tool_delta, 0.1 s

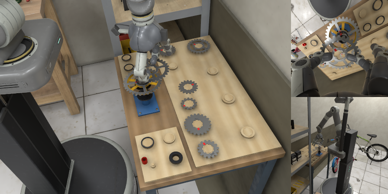R -48 579 664, 1 100 -1, 35 0 94, 38, tips 0 -32 158, 30 100 173, 0 30 160, -30 100 173. Base. Camera 1567, -8 73 68, 99 11 0

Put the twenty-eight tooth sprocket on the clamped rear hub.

R533508510500501508485t500502499i500500500m500496498r500500500 B500500500
